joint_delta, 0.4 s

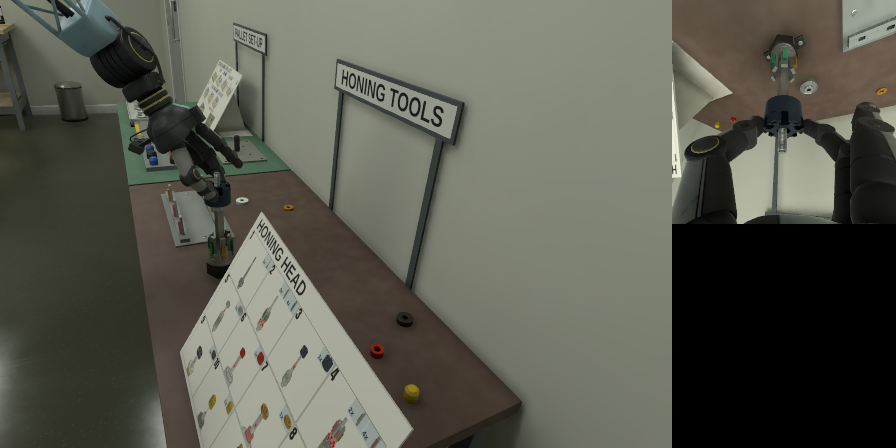R joints -19 13 -31 124 -39 29 -5, 621 -204 219, 26 -46 -85, 89 45 2, 46, tips 0 -37 176, 30 102 174, 0 33 178, -30 98 176. Torso joints 436. Camera 15 -759 580, 80 36 -48, 45 -89 9

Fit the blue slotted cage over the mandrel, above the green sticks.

R495531490516480458534485t500520495i500506496m500470490
